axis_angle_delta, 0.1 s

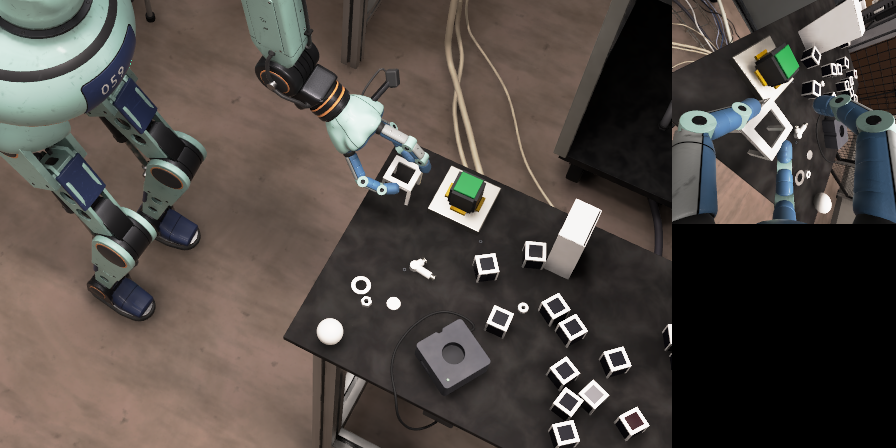R 570 47 90, 82 0 -58, 29 -87 40, 57, tips 0 -35 147, 35 21 147, -29 17 146. Base. Camera 836 -765 1594, -19 40 -90, 89 46 2

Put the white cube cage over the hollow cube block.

position: 2.8 1.1 3.0; rotation: 1.00 0.00 0.00 1.0; gripper: 4.2; thumb: 0.0 0.5 -0.1; index: 0.0 0.0 0.0; middle: 0.5 -0.8 -0.2
base: 0.0 0.0 0.0
